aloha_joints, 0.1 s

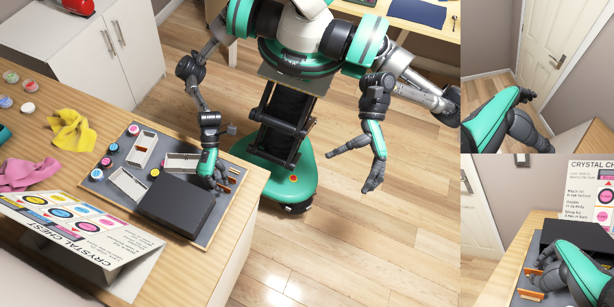R joints 41 32 -41 107 33 -61 67, 565 -36 43, 9 56 -82, 99 -12 2, 5, tips 15 32 125, 15 62 126, 6 43 75, -10 40 66, -21 39 59. L joints 70 74 -36 133 53 -97 134, 499 280 294, 66 -37 -65, -36 -92 17, 96, tips 15 12 123, 21 -106 124, 4 -106 125, -13 -107 122, -28 -104 102. Torso joints 238. Base. Camera 960 190 976, -47 -24 -85, -45 89 0
[1.230, 1.283, -0.631, 2.321, 0.933, -1.686, 2.336, 1.00, 0.015, 0.012, 0.123, 0.021, -0.106, 0.124, 0.004, -0.106, 0.125, -0.013, -0.107, 0.122, -0.028, -0.104, 0.102, 0.722, 0.565, -0.718, 1.869, 0.569, -1.066, 1.168, 0.06, 0.015, 0.032, 0.125, 0.015, 0.062, 0.126, 0.006, 0.043, 0.075, -0.010, 0.040, 0.066, -0.021, 0.039, 0.059, 0.238, 0.000, 0.000, 0.000]

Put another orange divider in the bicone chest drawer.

[1.230, 1.283, -0.631, 2.321, 0.933, -1.686, 2.336, 1.00, 0.015, 0.012, 0.123, 0.021, -0.106, 0.124, 0.004, -0.106, 0.125, -0.013, -0.107, 0.122, -0.028, -0.104, 0.102, 0.722, 0.565, -0.718, 1.870, 0.569, -1.067, 1.169, 0.02, 0.015, 0.036, 0.125, 0.015, 0.058, 0.126, 0.006, 0.043, 0.074, -0.010, 0.040, 0.066, -0.021, 0.039, 0.059, 0.238, 0.000, 0.000, 0.000]
